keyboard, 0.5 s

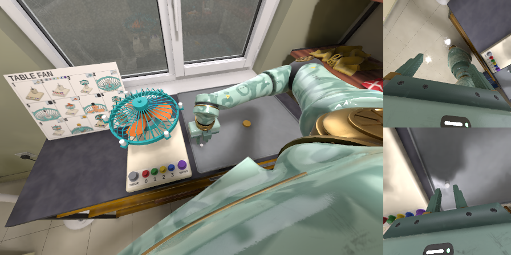R 47 491 278, 0 100 0, 97 0 24, 29. L -474 169 -114, 1 100 0, 64 0 77, 110. Base. Head -34 55. Camera 556, 0 82 58, 100 0 0

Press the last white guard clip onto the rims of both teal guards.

R> d1 f13
